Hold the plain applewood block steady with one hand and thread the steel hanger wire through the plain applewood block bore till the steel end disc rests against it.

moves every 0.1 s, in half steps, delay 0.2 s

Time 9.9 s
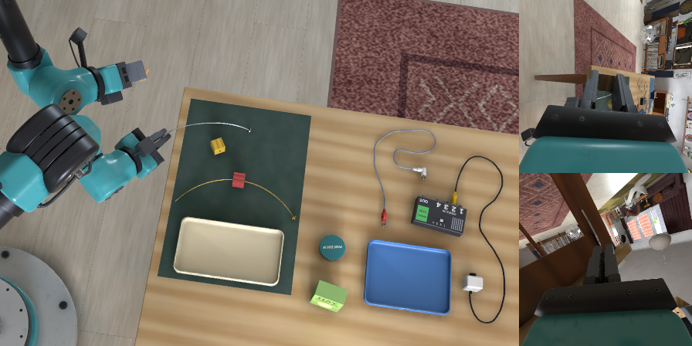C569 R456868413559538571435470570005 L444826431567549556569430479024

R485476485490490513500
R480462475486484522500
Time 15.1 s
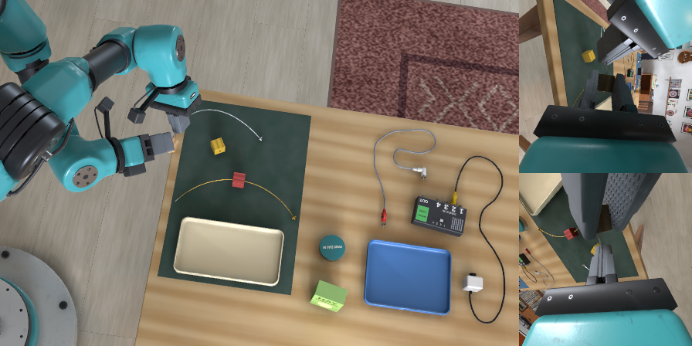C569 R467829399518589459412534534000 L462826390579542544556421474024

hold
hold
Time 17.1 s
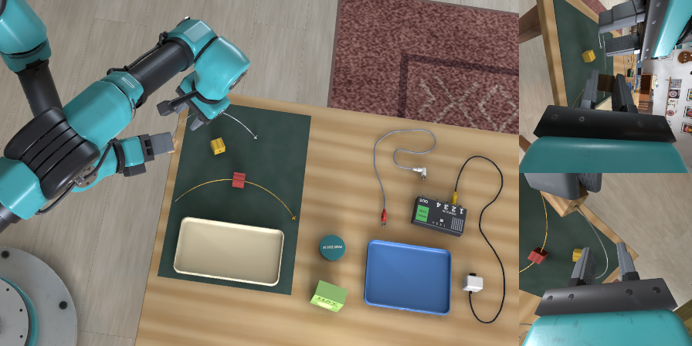C569 R471830407466594492432480570036 L462826390579542544556421474024

R525522525521536528500
R526522523524536527500
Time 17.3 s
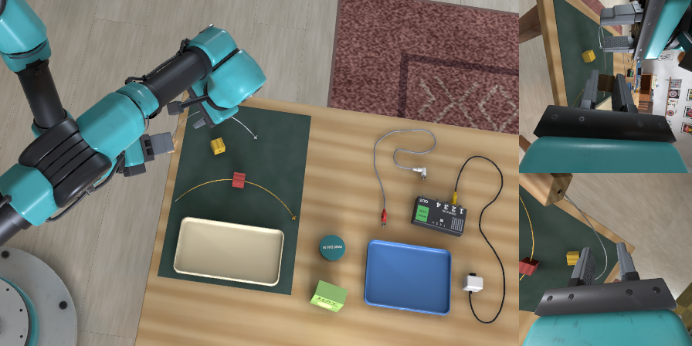C569 R474832411453588509448464578036 L462826390579542544556421474024

R525522521526536523500
R526522519527536522500
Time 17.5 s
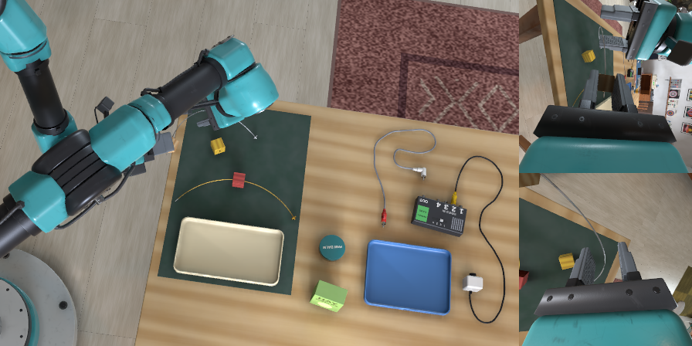C569 R476834413447583519460456580039 L462826390579542544556421474024

R524518515524532518500
R521516512519526515500
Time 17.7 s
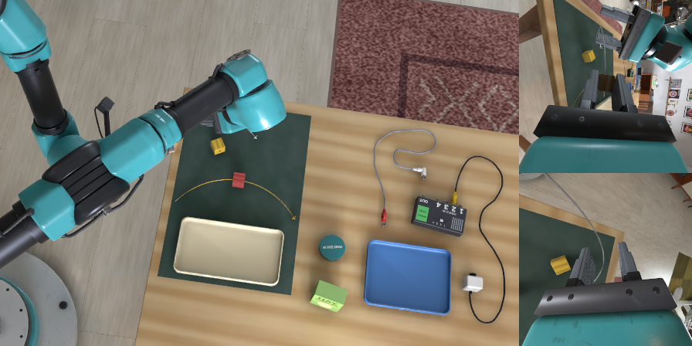C569 R480837416443573537479443579039 L462826390579542544556421474024

R512508507511514509500
hold
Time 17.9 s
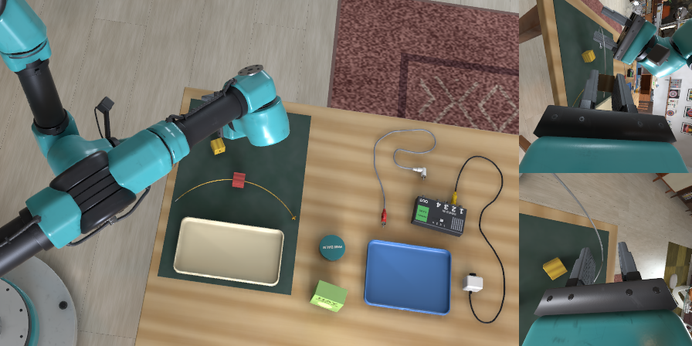C569 R482839417443566550492435576039 L462826390579542544556421474024

R500498500500502500500
hold
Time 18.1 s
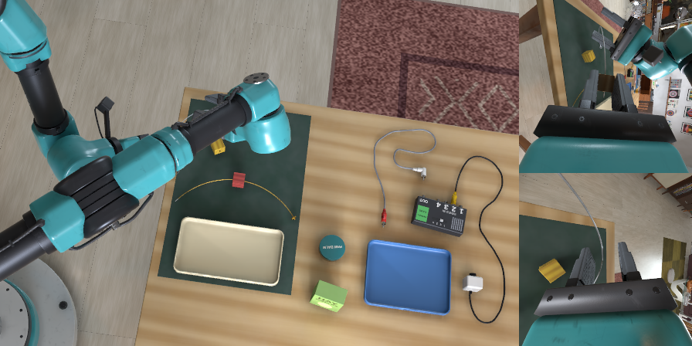C569 R483839418444563554496433574039 L462826390579542544556421474024

R500500500
R500502500500500500496
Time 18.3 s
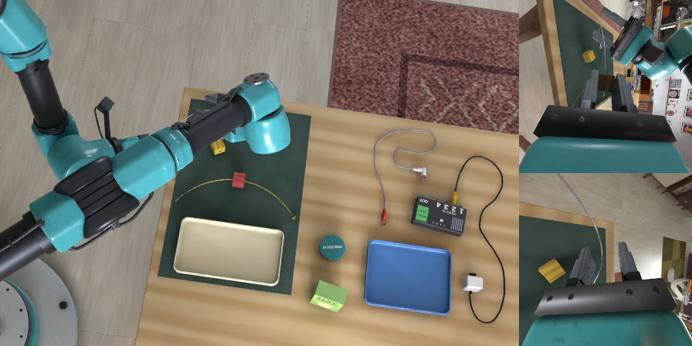C569 R483839418444563554497433574039 L462826390579542544556421474024

R497506501495504504500
R494510499491510511496
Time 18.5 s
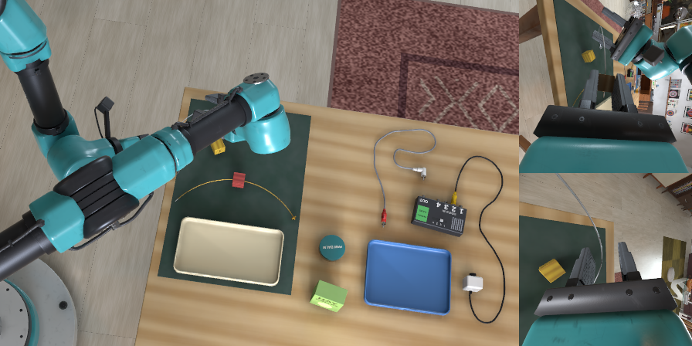C569 R483839418444563554497433574039 L462826390579542544556421474024

R494512499488512514496
R497510498488512514496
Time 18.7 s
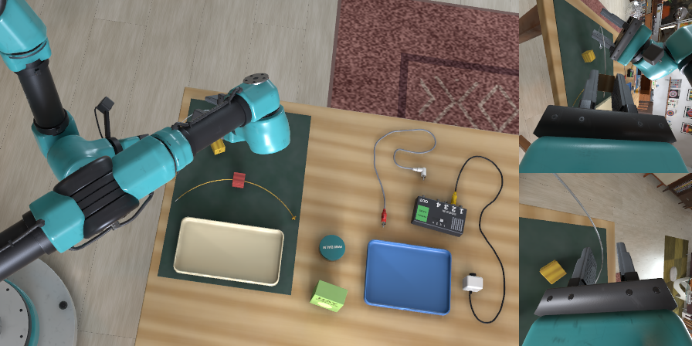C569 R483840418444563554500435576033 L462826390579542544556421474024

R496506500493508508496
R498502499498502503496
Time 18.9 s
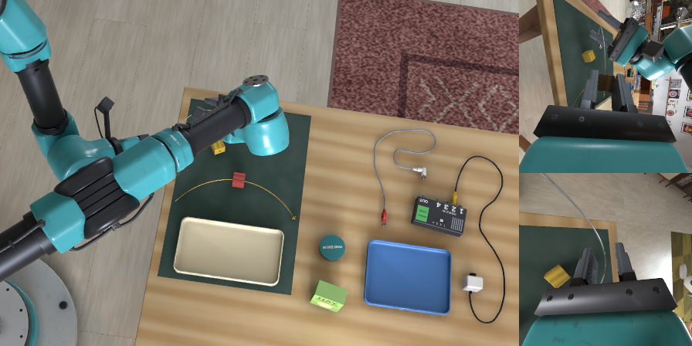C569 R482841418443562554505438578031 L462826390579542544556421474024

R500500500500500500496
R502502501500500500496
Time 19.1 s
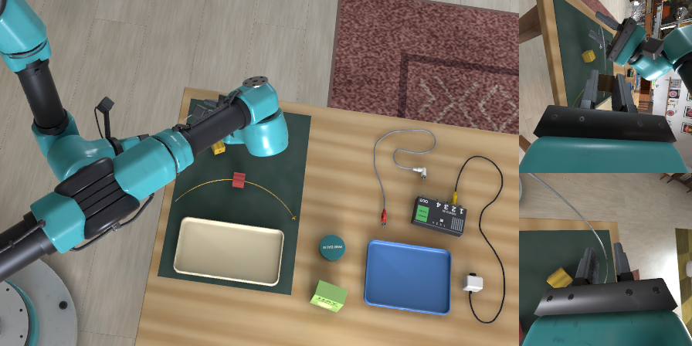C569 R482842418443562554510440580025 L462826390579542544556421474024

R500500500500500500496
R500500500500500500496
